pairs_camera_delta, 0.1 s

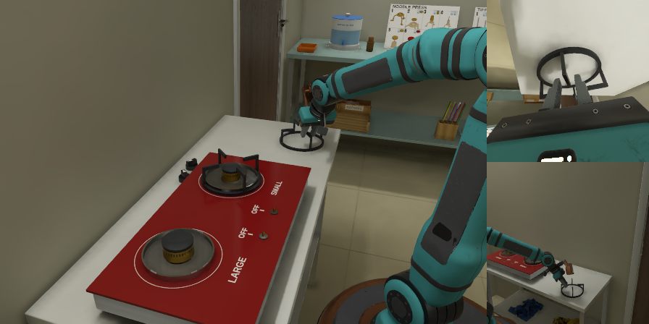R 219 -98 1320, -14 50 85, -97 12 -23, 26. Camera 593, 0 -88 -47

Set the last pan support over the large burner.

position x=-1 y=+4 z=+2
